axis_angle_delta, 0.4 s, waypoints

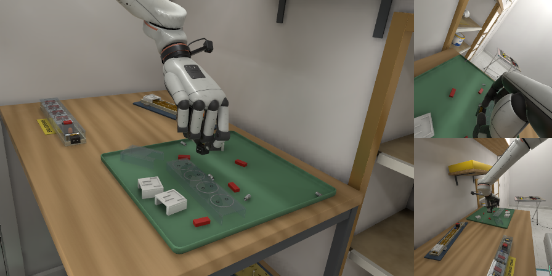R 582 -185 54, 0 -6 -100, 7 -100 5, 6, tips 25 47 155, 25 85 157, 9 64 88, -14 60 80, -31 59 73. Camera 207 -762 365, 51 77 -38, 85 -53 8

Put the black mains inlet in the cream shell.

position: 6.0 7.4 0.0; rotation: -0.01 -0.05 1.00 35.4; gripper: 0.0; thumb: 0.2 1.5 -0.7; index: 0.3 -1.4 -0.7; middle: 0.0 0.0 0.0; ring: -0.1 0.0 0.0; little: 0.1 0.0 0.0
